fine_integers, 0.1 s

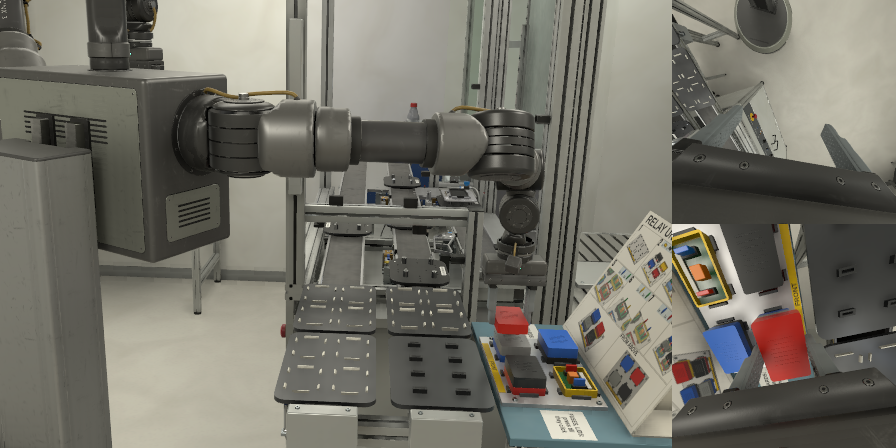R 507 -540 79, 0 0 -100, -49 87 0, 55. L 376 292 437, 0 0 -100, 0 100 0, 110. Base. Camera -732 -928 598, 82 51 -26, 54 -84 2
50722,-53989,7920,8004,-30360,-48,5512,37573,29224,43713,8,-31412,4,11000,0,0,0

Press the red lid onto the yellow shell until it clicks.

48918,-58975,8002,7985,-30359,19,4525,37565,29246,43720,8,-31416,1,11000,-3,-2,1
